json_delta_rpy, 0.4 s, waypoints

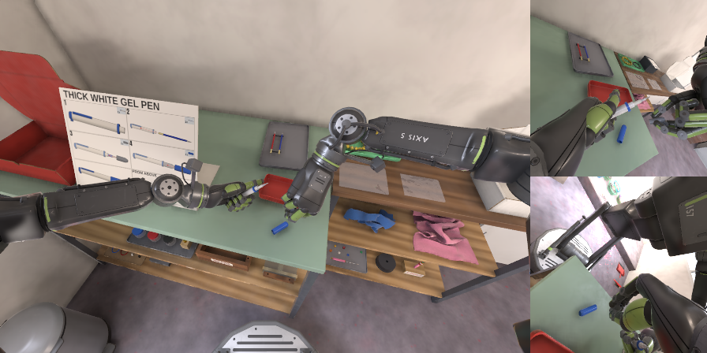R 387 -66 120, 20 41 -89, -96 27 -9, 2, tips 17 38 125, 25 53 126, 6 55 125, -10 43 56, -22 42 51. L 406 18 81, -46 -79 -40, -89 38 26, 0, tips 54 -100 78, 23 -46 56, 5 -44 52, -13 -42 46, -29 -43 45. Base. Head 0 49. Camera 101 0 569, 66 0 -76, 0 -100 0

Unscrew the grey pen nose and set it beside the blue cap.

{"right": {"position": {"x": -19.8, "y": -19.8, "z": -33.0}, "rotation": {"roll": -10.1, "pitch": 9.8, "yaw": -22.0}, "grip": 0.00, "thumb": {"thumb_x": 1.2, "thumb_y": 14.4, "thumb_z": -4.9}, "index": {"index_x": -2.4, "index_y": -7.6, "index_z": -2.4}, "middle": {"middle_x": -0.1, "middle_y": -9.0, "middle_z": -4.8}, "ring": {"ring_x": -0.3, "ring_y": -0.5, "ring_z": -0.2}, "little": {"little_x": 0.3, "little_y": 0.0, "little_z": -0.1}}, "left": {"position": {"x": -0.1, "y": -0.1, "z": 0.0}, "thumb": {"thumb_x": 0.0, "thumb_y": 0.1, "thumb_z": 0.1}, "index": {"index_x": 0.0, "index_y": -1.9, "index_z": -0.8}, "middle": {"middle_x": 0.0, "middle_y": -2.0, "middle_z": -0.4}, "ring": {"ring_x": -0.1, "ring_y": -1.2, "ring_z": -0.7}, "little": {"little_x": -0.2, "little_y": -0.5, "little_z": 0.3}}, "head": {"pan": 0.0, "tilt": -0.1}}
